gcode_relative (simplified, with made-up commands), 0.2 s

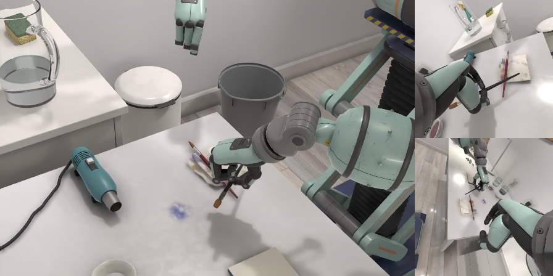R 526 -222 172, -1 1 -100, 58 81 0, 9, tips 18 30 107, 18 64 108, 7 44 74, -10 41 66. L 625 69 63, 3 -3 -100, -56 83 -4, 0, tips 18 -36 106, 19 -54 108, 7 -45 63, -10 -42 56. Camera 1090 647 786, -44 -63 -64, -84 54 5

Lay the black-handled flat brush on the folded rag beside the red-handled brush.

T1 G91 G1 X0.0 Y0.0 Z0.0 A0.0 B0.0 C0.0 S9.0
T2 G91 G1 X-9.8 Y-14.2 Z3.5 A-1.4 B0.0 C10.3 S0.2
